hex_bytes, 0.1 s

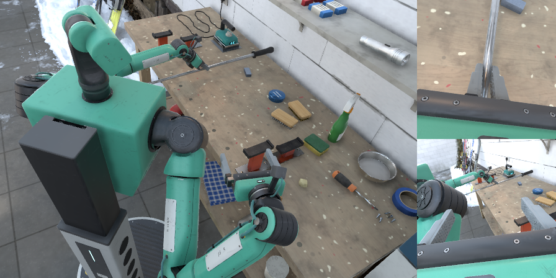R 127 600 510, -18 12 98, 98 1 18, 110. L 36 921 1386, 64 69 34, 46 1 -89, 13. Camera 1891, 4 73 69, 100 -5 0

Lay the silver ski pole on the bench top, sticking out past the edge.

8008008008008008000007CD71582B800800800FFA
